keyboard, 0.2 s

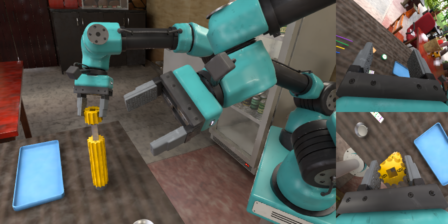R -198 314 578, -2 88 -48, -100 1 5, 48. L -24 172 293, -85 31 -43, -53 -50 69, 72. Camera 602, 2 46 89, 100 -5 0

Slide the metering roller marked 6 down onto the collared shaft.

R> f7 s1 x8
